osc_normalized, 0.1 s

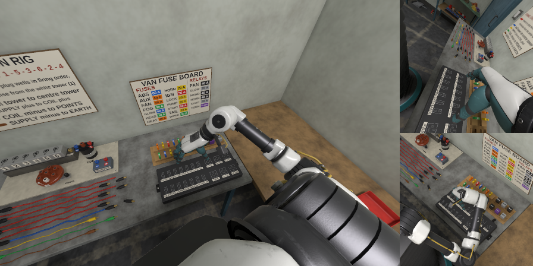R 351 -217 193, 0 0 -100, 48 88 0, 96, tips 15 -12 123, 21 106 124, 4 106 125, -13 107 122, -28 104 102. Base. Head -34 48. Camera 54 -51 729, 55 -37 -75, -57 -82 0

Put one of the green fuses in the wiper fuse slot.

[0.000, 0.000, 0.000, 0.000, 0.000, 0.000, -1.00, 0.000, 0.000, 0.000, 0.000, 0.000, 0.000, 0.000, 0.000, 0.000, 0.000, 0.000, 0.000, 0.000, 0.000, 0.000, 0.010, -0.103, 0.079, 0.000, 0.000]
